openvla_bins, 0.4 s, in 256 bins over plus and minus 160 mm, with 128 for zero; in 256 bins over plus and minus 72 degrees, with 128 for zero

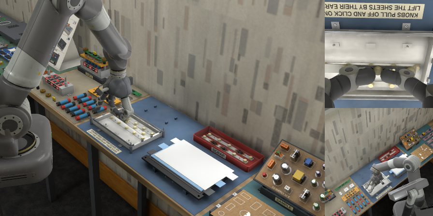R -171 30 1584, -3 86 50, -65 -40 64, 7, tips 0 -17 158, 30 105 171, 0 13 160, -30 106 170. Base. Camera 899, 3 -86 -50

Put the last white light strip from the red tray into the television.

100 148 148 128 128 128 0 128 128 128 128 128 128 128 128 128 128 128 128 128 128 128
